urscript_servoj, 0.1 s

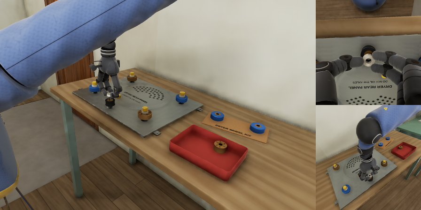R joints 122 19 -106 123 -69 22 103, 577 28 61, 1 1 -100, -1 100 1, 15, tips 0 -21 158, 15 17 160, -15 16 160. Torso joints 516. Base. Camera 140 -768 466, 60 66 -45, 76 -65 6
servoj([2.1285, 0.3400, -1.8500, 2.1409, -1.2121, 0.3832, 1.7935])
rq_move(230)
set_thumb([0.000, -0.021, 0.158])
set_index([0.015, 0.017, 0.160])
set_middle([-0.015, 0.016, 0.160])
set_torso([0.516])
set_base([0.000, 0.000, 0.0000])

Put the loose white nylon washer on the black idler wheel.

servoj([2.1223, 0.3374, -1.8519, 2.1408, -1.2108, 0.3763, 1.7948])
rq_move(255)
set_thumb([0.000, -0.015, 0.155])
set_index([0.015, 0.009, 0.156])
set_middle([-0.015, 0.010, 0.156])
set_base([0.000, 0.000, -0.0001])
